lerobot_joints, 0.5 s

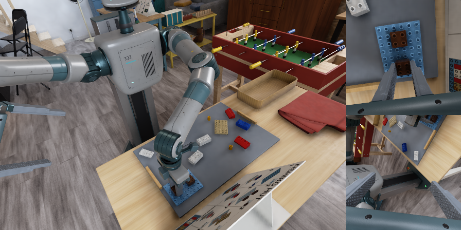R joints -40 124 38 67 162 -111 -12, 508 -443 387, -33 66 -68, 24 -64 -74, 128. L joints 95 -14 -110 54 -74 76 -25, 647 -181 35, 0 0 -100, 100 0 0, 30. Torso joints 612. Camera 989 -353 732, -66 38 -65, 57 82 -10
{"right_j1.pos": -39.8, "right_j2.pos": 124.3, "right_j3.pos": 37.9, "right_j4.pos": 67.3, "right_j5.pos": 161.5, "right_j6.pos": -111.4, "right_j7.pos": -11.9, "right_grip.pos": 100, "left_j1.pos": 94.7, "left_j2.pos": -14.1, "left_j3.pos": -110.2, "left_j4.pos": 53.9, "left_j5.pos": -73.6, "left_j6.pos": 75.5, "left_j7.pos": -25.0, "left_grip.pos": 24, "t1.pos": 612.2}

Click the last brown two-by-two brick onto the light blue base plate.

{"right_j1.pos": -39.5, "right_j2.pos": 124.3, "right_j3.pos": 37.9, "right_j4.pos": 67.5, "right_j5.pos": 161.6, "right_j6.pos": -111.5, "right_j7.pos": -11.7, "right_grip.pos": 100, "left_j1.pos": 95.3, "left_j2.pos": -13.8, "left_j3.pos": -110.0, "left_j4.pos": 54.9, "left_j5.pos": -73.5, "left_j6.pos": 75.8, "left_j7.pos": -24.4, "left_grip.pos": 14, "t1.pos": 611.4}
